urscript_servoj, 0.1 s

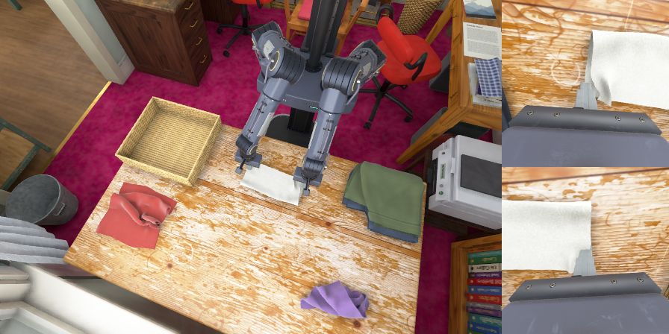R joints -34 76 -49 90 48 38 -27, 504 -144 791, -1 0 -100, 0 -100 0, 0. L joints -27 69 -31 88 18 32 -2, 511 118 791, 0 0 -100, 0 -100 0, 0. Torso joints 564. Base. Camera 935 57 1837, -38 -17 -91, -33 94 -4
servoj([-0.5994, 1.3211, -0.8479, 1.5793, 0.8345, 0.6674, -0.4662]) # right
rq_move(255) # right
servoj([-0.4660, 1.2075, -0.5456, 1.5413, 0.3121, 0.5518, -0.0429]) # left
rq_move(255) # left
set_torso([0.564])
set_base([0.000, 0.000, 0.0000])

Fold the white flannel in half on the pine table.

servoj([-0.6218, 1.3025, -0.8585, 1.5952, 0.8241, 0.6798, -0.4551]) # right
servoj([-0.4870, 1.1875, -0.5532, 1.5553, 0.3087, 0.5652, -0.0323]) # left
set_base([0.000, 0.000, -0.0002])
